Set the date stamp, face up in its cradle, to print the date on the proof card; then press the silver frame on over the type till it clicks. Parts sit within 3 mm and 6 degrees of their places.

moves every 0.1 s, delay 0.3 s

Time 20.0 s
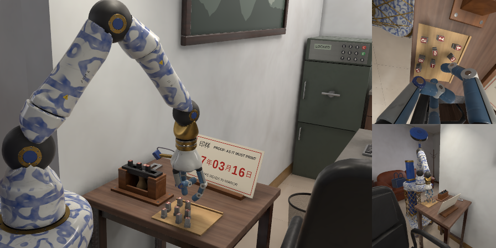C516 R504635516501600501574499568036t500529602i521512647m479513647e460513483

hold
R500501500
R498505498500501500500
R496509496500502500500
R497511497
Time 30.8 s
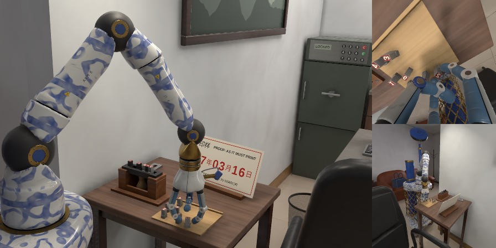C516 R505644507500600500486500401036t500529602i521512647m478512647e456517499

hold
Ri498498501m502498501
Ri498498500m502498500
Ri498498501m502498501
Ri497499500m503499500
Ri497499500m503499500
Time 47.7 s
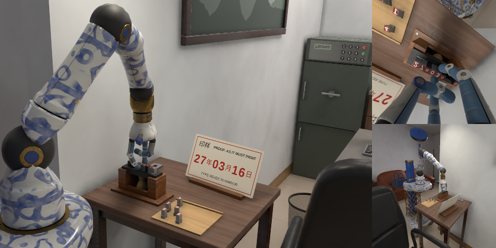C516 R468625556502600504415500552031t500529602i518511649m483510650e455513491

Ri502502500m497502500
Ri502502499
Ri503501500m498502500
R500498500i502501499m498502499
R502490498i501500499m497501499
R506482492502500498500i500500499m498501499
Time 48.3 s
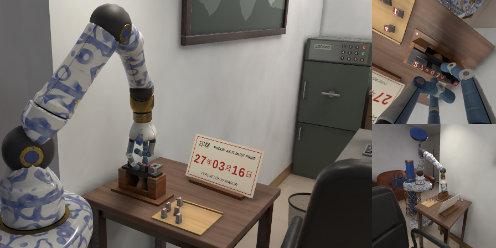C516 R468625556502600504415500552037t500529602i522513649m478512650e455513491

R516486475510500493500i499499499m500500499
R525496459516499488500m502499499
R532507449512498488500i499499499m502499499
R535516450503498493500m502499499
R534526459490499505500
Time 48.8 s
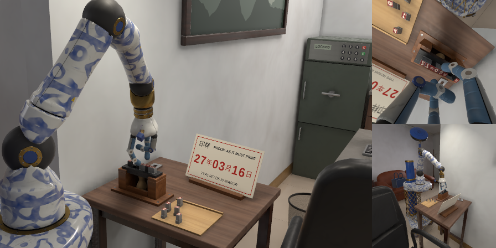C516 R473620550509599513415501552039t500529602i522513647m477514648e447505480

R530533467481499514500
R519532480484499513500
R509527490491500508500
R502515497
hold
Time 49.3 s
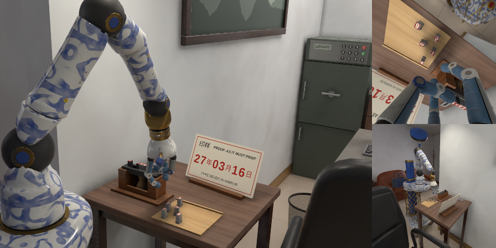C516 R489632528504600505413501549036t500529602i521512647m479513647e461512475

hold
R499500500
R500501500
R503506499
R505510498
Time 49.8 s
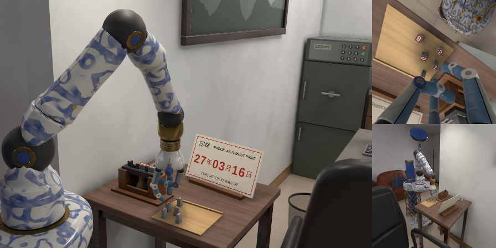C516 R490638526500600500413500549036t500529602i521512647m479513647e465515477

R503512499
R501511499
R500509500e507505501
R500506500
R500503500
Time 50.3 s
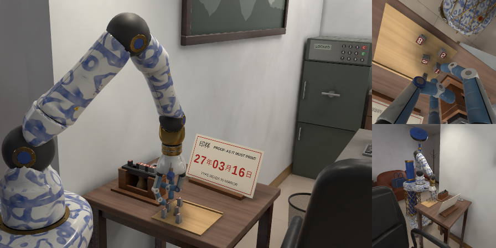C516 R491642525500600500413500550036t500529602i521512647m479513647e467518478

hold
hold
hold
Ri497499501m502498501
hold
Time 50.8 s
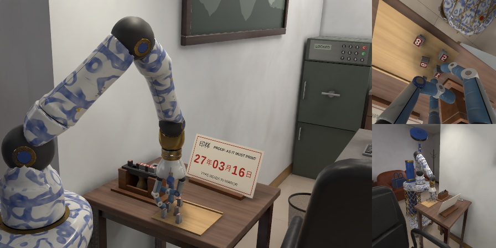C516 R491644525500600500413500550036t500529602i521512647m479513647e469519478

Rm503498501
Ri497499500
Ri498498500m503499500
Ri498498500m503499500
Ri498498500m503499500
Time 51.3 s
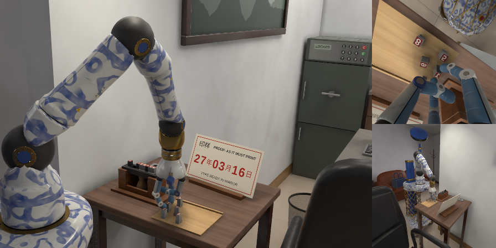C516 R491644525500600500413500550032t500529602i518511648m481510648e469519478

Ri497499500m503498500
Ri497499500
Ri497499500m502498500
Ri497498500m503498500
hold
R500498500m503499500
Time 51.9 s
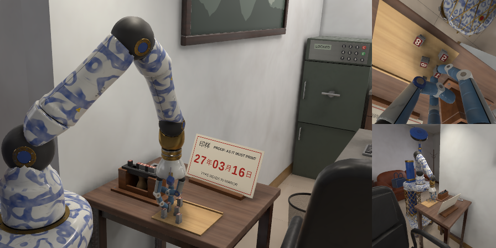C516 R491644525500600500413500550026t500529602i515509648m485508648e469519478

R500490500500501500500i497499500m504499499
R499480500501504500500m505499499
R496473502503516498500
R492472503506530496500m504500499
R488475506510538495500i496500499m503500499
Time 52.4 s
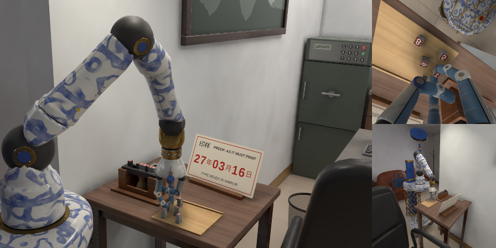C516 R491642525500600500414500551024t500529602i514507649m487507649e467516477

R486479508512540495500
R485483510514541497500
R484486511516541499500
R484488511517541501500
R484490512516540504500
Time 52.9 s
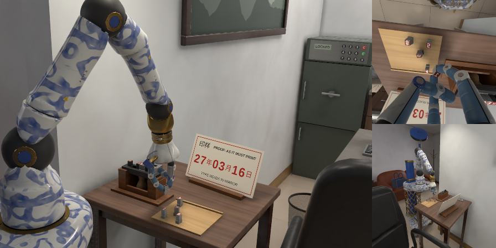C516 R487629529513598512456494590024t500529602i514508649m487507649e447504477

R484492513516541507500
R484492514515541510500
R485492516514541512500
R485492517512540514500
R485492518509540515500
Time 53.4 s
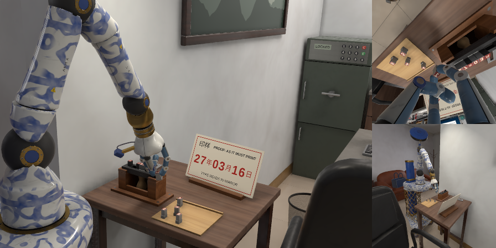C516 R479623536523593527529467590024t500529602i514508649m487507649e433500479

R486492517506540516500
R486492519504541517500
R486493520502541517500
R485494522500541516500
R485494523498541514500
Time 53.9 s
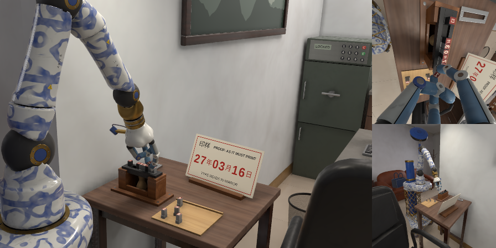C516 R471618545520594527588471538024t500529602i514508649m487507649e427499483

R484495525497540512500e500507520
R484498524498535510500
R487502519499526506500
R489505515500516503500
R494504508500508501500
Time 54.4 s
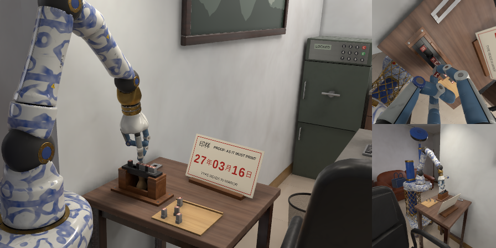C516 R462616557510598514594495467024t500529602i514508649m487507649e427503493

hold
R500500500
hold
hold
hold
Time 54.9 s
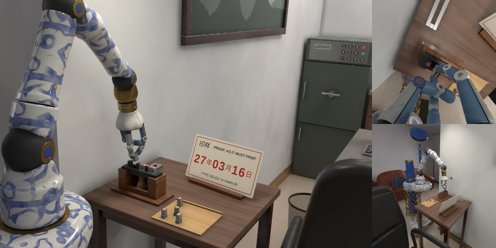C516 R459617562508599511585499447024t500529602i514508649m487507649e426504497

R500501498503499501500
R499503497505498501500
R500506497
R500509499
R500510500
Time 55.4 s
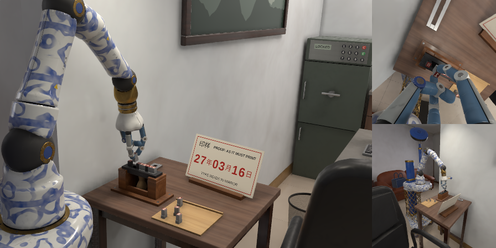C516 R458618562508599515586501449024t500529602i514508649m487507649e427504496

R500509500501500500500
R500506499
R501505499
R500503499
R500501498499500501500
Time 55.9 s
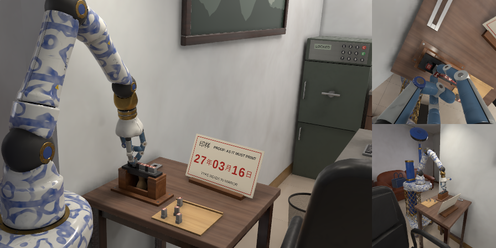C516 R458622561508598517586502449024t500529602i514508649m487507649e428505498

R500500499497500502500
R502501501495500503500
R503503502492500504500
R503503502491500505500
R503503502494500504500
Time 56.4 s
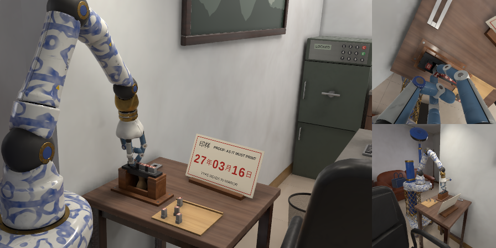C516 R459623561505599513586502449024t500529602i514508649m487507649e429506499

R502503501
R501503500
R500502500
hold
hold
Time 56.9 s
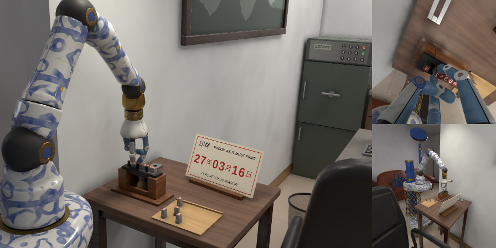C516 R460625562500600505586503449024t500529602i514507649m487507649e432509504

Ri503501500m497501500
hold
Ri502502500m498502500
Ri502502500m498502500
Ri502502500m498502500
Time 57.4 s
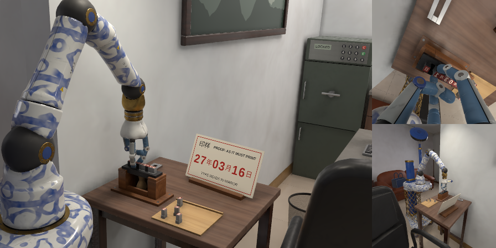C516 R460625562500600505586503449026t500529602i516508649m485508649e432509504

Ri502502500m498502500
Ri502502500m498502500
Ri503501500m497501500
Ri503501500m497501500
Ri503501500m497501500
Ri502502499m498502499
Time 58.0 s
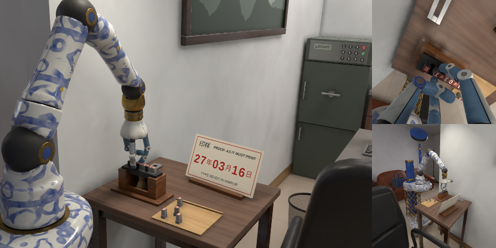C516 R460625562500600505586503449032t500529602i519511649m482511649e432509504

Ri502502499m498502499
R500499499i502501499m498502499
R502491497500499500500i501500499m498501499
R506482493501496499500i499499499m500500499
R516481481506484494500m501499499
R525486467510472489500
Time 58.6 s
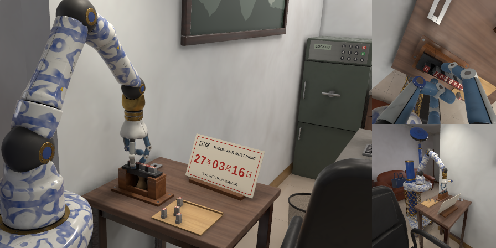C516 R460624561500600505586503449038t500529602i523513648m478513648e432508503

R528492462511465483500
R527498463510463479500
R526502465505461478500
R527505466498460479500
R529507467489459483500
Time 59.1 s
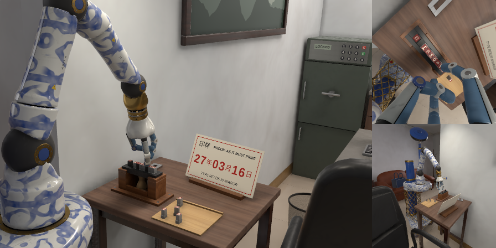C516 R472618546516596524599485495036t500529602i521512647m479512647e429500484

R530509468483459489500
R530513471479460497500
R530517472477461504500
R528525476479463508500
R524531481483466510500
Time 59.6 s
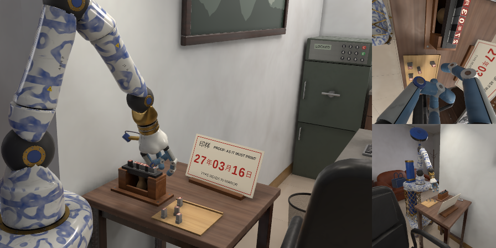C516 R487622529520596521570471565036t500529602i521512647m479512647e437501478

R515531488489475508500
R507525494494485504500
R501514498498494501500
R500505500
hold
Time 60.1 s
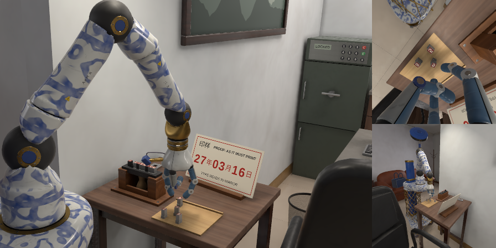C516 R496637520500600501529499596036t500529602i521512647m479512647e458512482

hold
R499504497500501500500
R499509494
R499512495500501500500
R499511498
R500508500
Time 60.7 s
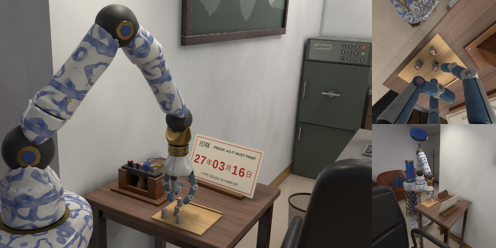C516 R496640518500600500528500596036t500529602i521512647m479512647e460513483

R500506500
hold
hold
hold
Ri497499501m503499501
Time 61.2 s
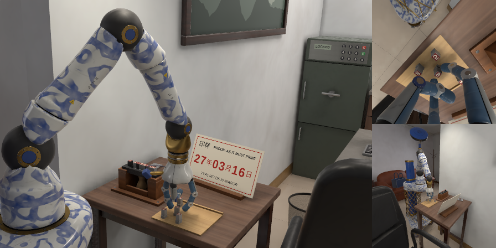C516 R496644518500600500529500596036t500529602i521512647m479512647e462515484

hold
Rm503499501
Ri498498500m502498500
Ri498498500m502498500
Ri498498500m502498500
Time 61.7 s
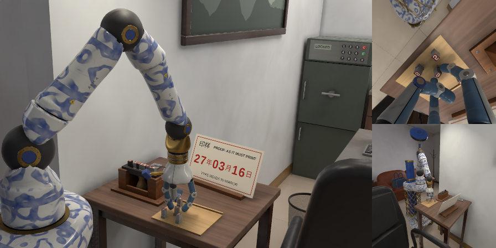C516 R496644518500600500529500596032t500529602i519511648m482511648e462515484

Ri497499500m503499500
Ri497499500m503499500
Ri497499500m503499500
Ri498498500m502498500
Ri498498500m502498500
Ri497498500m503498500
R500498500
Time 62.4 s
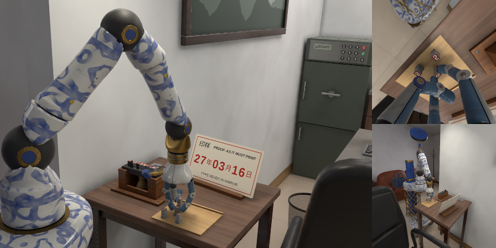C516 R496644518500600500529500596026t500529602i515509648m485509648e462515484

R500490500i497500500
R498480501501503499500i496500500m504500500
R492469505505513496500i495500499
R485462510510523493500
R479464515516530492500m505499498
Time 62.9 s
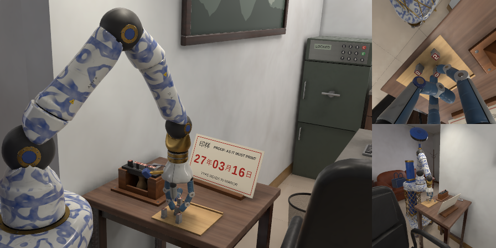C516 R496641518500600501529499596024t500529602i514507649m486507649e459513483

R475471520521534493500
R473478522523535498500
R472481524524536503500
R473484525520535511500
R474486528515535518500
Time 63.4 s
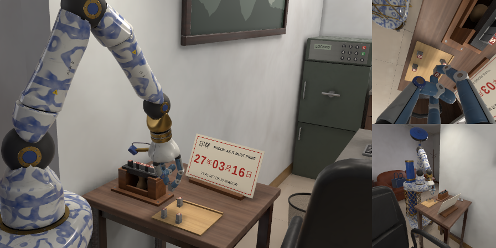C516 R487624526518596522569472567024t500529602i513508650m487507649e436500476

R474487531507534524500
R475488531500532528500
R476490531492531528500
R476492532487531527500e518510527
R475497533484530523500
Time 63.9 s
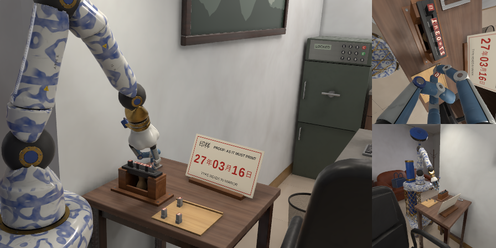C516 R472616541512593535599485504024t500529602i513508650m487507649e429498477

R476501532484526518500
R479506525489518511500
R485510517495511506500
R493508507
R498503502
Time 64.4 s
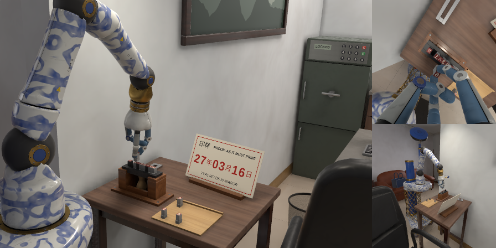C516 R459614557485598512586519453024t500529602i513508650m487507649e437505493

R500500500500500500500
R500499500
hold
R501500501501499500500
R504500505503497501500
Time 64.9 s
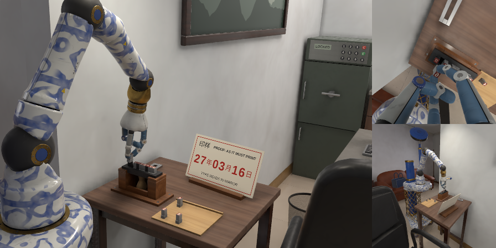C516 R456616560483598510582520447024t500529602i513508650m487507649e438506495

R507501509504496502500
R506502507503497501500
R502504503
R501502500
R501501499
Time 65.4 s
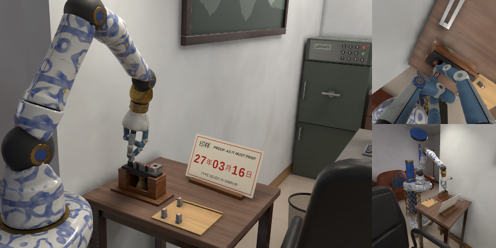C516 R458617563481597513584523451024t500529602i513508650m487507649e440507496

R499501500500500495500
R496502500500500489500
R494503500501501484500
R494504500502501483500
R496502501502500489500
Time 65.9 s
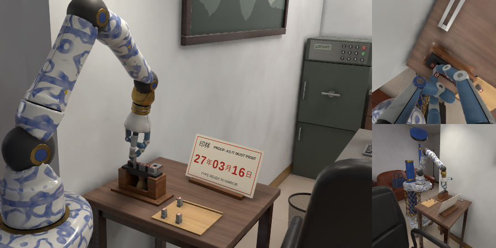C516 R458618563485598513585519452024t500529602i513508650m487507649e438507496

R498500501
R500500500
hold
hold
hold
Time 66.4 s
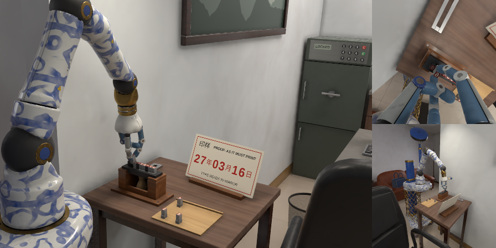C516 R457619563504599515587504451024t500529602i513508650m487507649e431504496

R500504499501500501500
R500508498501500502500
R501507499
R500505500501500501500
R499503499
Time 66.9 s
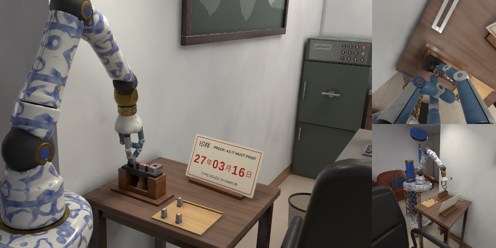C516 R457620563503599516587505451024t500529602i513508650m487507649e432505496

R499501498500500500500
R500500500497500501500
R501501502495500503500
R502503503492500505500
R502503503491500505500
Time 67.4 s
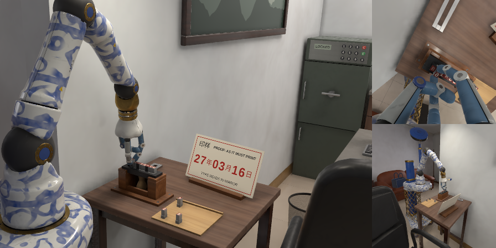C516 R456622562502599516587507451024t500529602i513508650m487507649e433505497

R502503502494500504500
R501503501
R500503500
R500502500
R500501500
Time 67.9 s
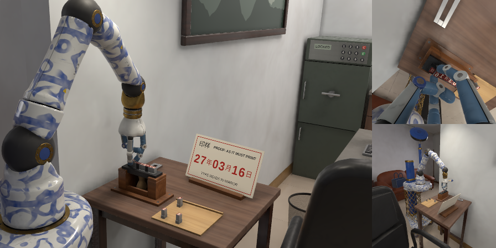C516 R457624563494600505586507450024t500529602i513508650m487507649e436509503

hold
hold
Ri503501500m497501500
hold
Ri502502500m498502500
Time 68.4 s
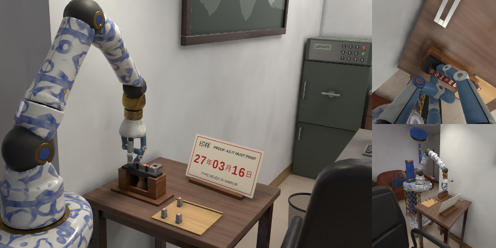C516 R457625563494600505586507450024t500529602i513508650m487507649e436510503

Ri502502500m498502500
Ri502502500m498502500
Ri503501500m497502500
Ri503501500
Ri503501500m497502500
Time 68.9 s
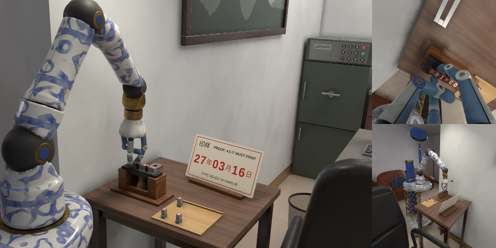C516 R457625563494600505586507450030t500529602i517510650m483510649e436510503

Ri503502500
Rm497502500
Ri502502499
Ri503501499m497501499
R500498500t500487523i492495498m508496498
R501490501500499500500t500458542i496498498m503498498
R503482502501496499500t500452537i502502498m497502498
R507483509504484497500t500455520i511506499m489506499
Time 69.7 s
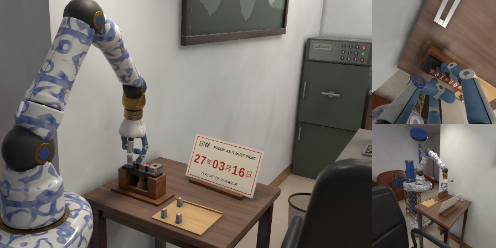C516 R457625563494600505586507450037t500528603i522513649m478512649e436509503

R512489516506471495500t500469506i515508500m486508500
R512497520508463492500t500478502i515508500m486508500
R510501520510460490500
R507504519510459488500t500494500e512503496
R506506518509459487500e512503497
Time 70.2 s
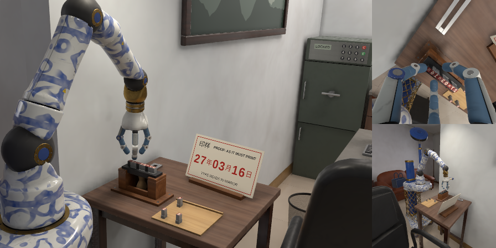C516 R461618568498599510597505478051t500467647i529517647m471517647e437509501

R505507517508459486500
R503507517506459486500
R502508517503458486500
R503508517501458486500
R503508517498459486500
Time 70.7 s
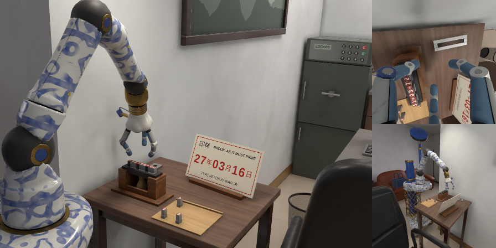C516 R465621578506596527585481550068t500458647i537521647m464521647e443511500

R503508518496459487500
R503508519494458489500
R503508519492458491500
R503509520490458492500
R501511521489458494500
